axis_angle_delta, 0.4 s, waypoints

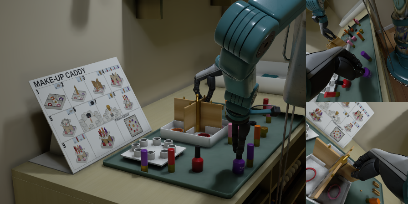R 455 -52 123, 4 0 -100, 100 -4 4, 6, tips 15 36 125, 24 57 126, 7 58 125. L 213 220 82, 0 0 -100, -50 87 0, 8, tips 15 -34 124, 24 -58 126, 6 -57 125. Base. Camera -208 1301 562, 52 -80 -28, -84 -54 -2

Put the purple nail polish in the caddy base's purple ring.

right position: 0.1 0.0 0.6; gripper: 2.9; thumb: 0.0 -1.1 -0.1; index: 0.0 1.2 -0.1; middle: 0.0 1.1 0.0
left position: 4.1 -3.8 6.7; rotation: 0.80 -0.53 -0.27 0.1; gripper: 0.0; thumb: 0.1 -0.6 -0.2; index: -0.1 0.4 -0.1; middle: 0.0 0.4 -0.2
